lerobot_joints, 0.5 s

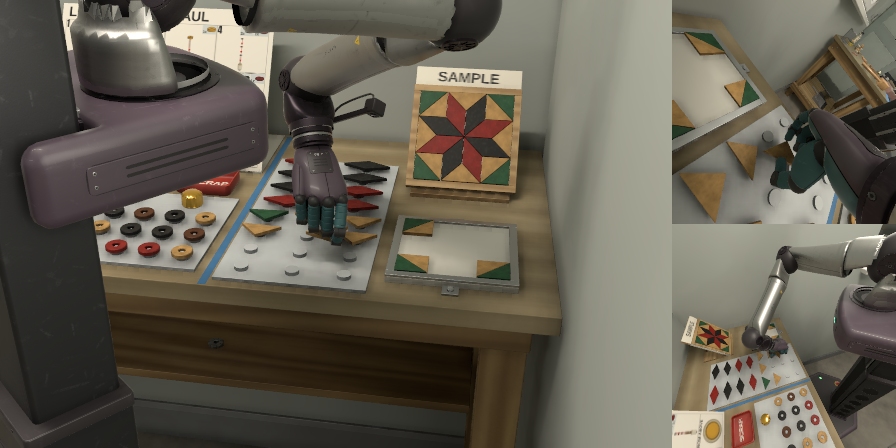R joints 20 99 59 99 88 -95 21, 368 84 28, 0 1 -100, -47 -88 -1, 16, tips 17 24 106, 17 68 108, 6 43 70, -10 41 62, -21 39 56. Torso joints 900. Base. Camera -315 -735 608, 57 68 -46, 76 -65 0
{"j1.pos": 20.2, "j2.pos": 99.1, "j3.pos": 58.9, "j4.pos": 99.3, "j5.pos": 88.5, "j6.pos": -95.0, "j7.pos": 20.9, "grip.pos": 17, "thumb_x.pos": 16.8, "thumb_y.pos": 24.2, "thumb_z.pos": 106.3, "index_x.pos": 17.1, "index_y.pos": 67.8, "index_z.pos": 107.9, "middle_x.pos": 6.2, "middle_y.pos": 43.4, "middle_z.pos": 69.6, "ring_x.pos": -10.2, "ring_y.pos": 41.0, "ring_z.pos": 62.0, "little_x.pos": -21.3, "little_y.pos": 39.4, "little_z.pos": 56.3, "t1.pos": 900.4, "forward.pos": 0.0, "left.pos": 0.0, "turn_left.pos": 0.0}

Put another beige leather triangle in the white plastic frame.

{"j1.pos": 21.4, "j2.pos": 90.8, "j3.pos": 50.0, "j4.pos": 104.2, "j5.pos": 69.9, "j6.pos": -86.9, "j7.pos": -10.4, "grip.pos": 15, "thumb_x.pos": 16.8, "thumb_y.pos": 25.0, "thumb_z.pos": 105.7, "index_x.pos": 17.0, "index_y.pos": 65.8, "index_z.pos": 107.1, "middle_x.pos": 6.2, "middle_y.pos": 43.6, "middle_z.pos": 70.2, "ring_x.pos": -10.2, "ring_y.pos": 40.8, "ring_z.pos": 62.0, "little_x.pos": -21.0, "little_y.pos": 39.4, "little_z.pos": 56.8, "t1.pos": 900.5, "forward.pos": -0.1, "left.pos": 0.0, "turn_left.pos": 0.0}
